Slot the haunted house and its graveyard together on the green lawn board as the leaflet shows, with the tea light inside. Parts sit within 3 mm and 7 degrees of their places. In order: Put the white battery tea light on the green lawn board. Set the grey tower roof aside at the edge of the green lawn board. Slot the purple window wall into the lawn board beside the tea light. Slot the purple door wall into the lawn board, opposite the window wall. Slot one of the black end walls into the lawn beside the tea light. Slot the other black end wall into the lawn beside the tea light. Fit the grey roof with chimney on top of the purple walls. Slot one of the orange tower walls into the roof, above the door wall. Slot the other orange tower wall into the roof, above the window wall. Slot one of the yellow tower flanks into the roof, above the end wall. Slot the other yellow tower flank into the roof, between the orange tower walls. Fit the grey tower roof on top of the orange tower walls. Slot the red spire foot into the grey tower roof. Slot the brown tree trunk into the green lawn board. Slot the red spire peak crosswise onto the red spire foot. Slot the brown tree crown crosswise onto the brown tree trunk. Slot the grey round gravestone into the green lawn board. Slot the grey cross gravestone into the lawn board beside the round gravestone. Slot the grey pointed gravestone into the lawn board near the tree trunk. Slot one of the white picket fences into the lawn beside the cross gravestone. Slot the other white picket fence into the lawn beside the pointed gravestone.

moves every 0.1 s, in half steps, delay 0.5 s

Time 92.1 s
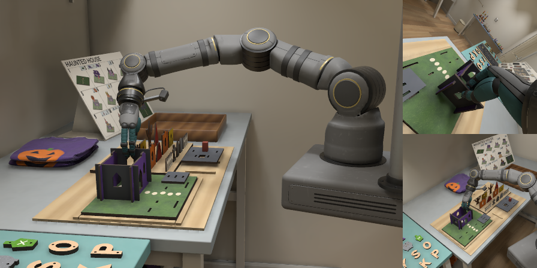C514 R458581534497600494492494401000t513533605i517546605m504545606e536524565

R500500500t500497500i500503500m500503500
Rt500495500i500506500m500507500
Rt500494500i500506500m500507500
Ri500504500
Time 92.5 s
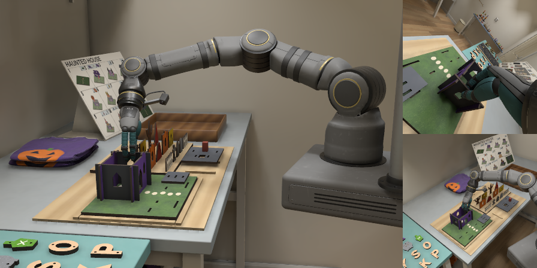C514 R459583534497600494491494401001t513532605i517547606m504546606e536525565

Rm500502499
hold
hold
hold
